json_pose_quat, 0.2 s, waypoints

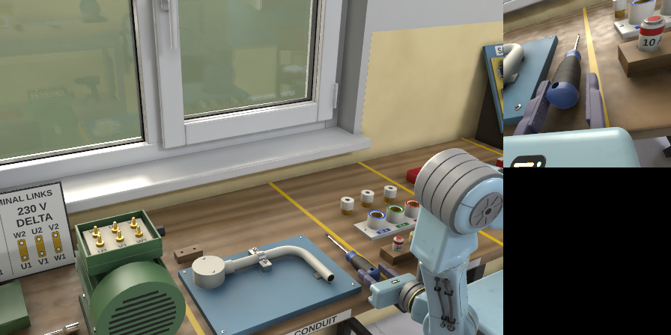R 295 272 18, 100 -6 -5, -6 -100 -2, 44. Base. Camera -308 925 651, 79 -44 -42, -48 -88 1
{"arm": {"position": [0.295, 0.272, 0.018], "rotation": [0.014, 0.723, -0.028, 0.691], "gripper": 0.044}, "base": [0.000, 0.000, 0.000]}

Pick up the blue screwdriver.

{"arm": {"gripper": 0.004}}
